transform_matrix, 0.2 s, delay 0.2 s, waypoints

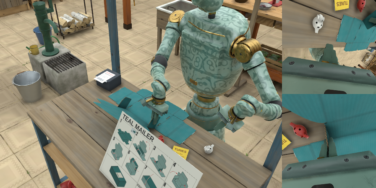R 542 98 58, 19 1 -98, 12 -99 1, 2. L 379 360 115, 15 -46 -88, 9 -88 47, 0. Base. Camera 1201 858 1001, -48 -63 -61, -79 61 -1
right matrix: 0.975 0.119 0.187 0.542 0.119 -0.993 0.015 0.098 0.187 0.008 -0.982 0.058; gripper: 0.002
left matrix: 0.985 0.091 0.146 0.379 0.149 -0.877 -0.458 0.360 0.086 0.473 -0.877 0.115; gripper: 0.000
base: 0.000 0.000 0.000

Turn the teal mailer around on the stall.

right matrix: 0.979 0.118 0.165 0.544 0.118 -0.993 0.014 0.097 0.166 0.006 -0.986 0.057; gripper: 0.000
left matrix: 0.985 0.088 0.147 0.380 0.147 -0.876 -0.459 0.360 0.088 0.474 -0.876 0.116
